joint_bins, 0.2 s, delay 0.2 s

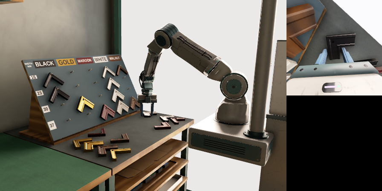R joints -13 53 -36 97 -139 -44 6, 591 -109 14, 0 -1 -100, -74 -67 0, 49. Torso joints 510. Camera -277 1203 449, 55 -81 -20, -82 -57 1

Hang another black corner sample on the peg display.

128 128 128 128 128 128 128 4 128
